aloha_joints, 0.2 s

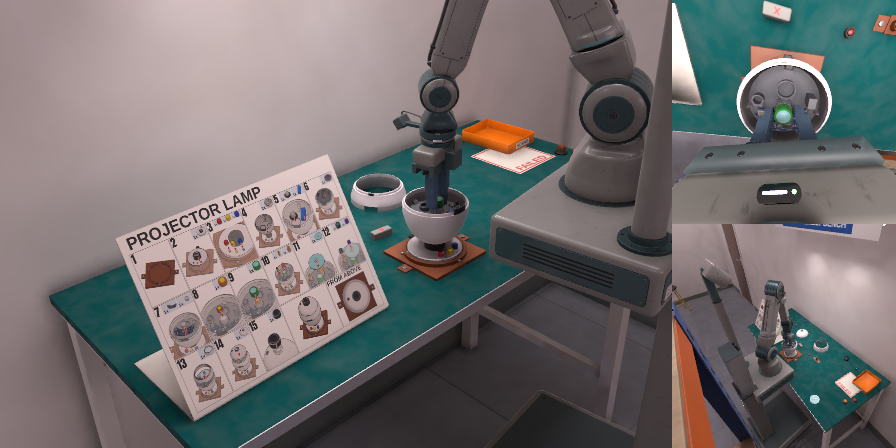R joints -18 22 10 142 -13 17 36, 334 142 129, 0 -1 -100, 9 -100 0, 30. Torso joints 589. Base. Camera -411 1208 790, 61 -63 -48, -74 -67 -5
[-0.320, 0.386, 0.174, 2.479, -0.234, 0.296, 0.620, 0.27, 0.589, 0.000, 0.000, 0.000]

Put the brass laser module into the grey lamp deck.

[-0.295, 0.342, 0.202, 2.478, -0.211, 0.341, 0.599, 0.27, 0.589, 0.000, 0.000, 0.000]
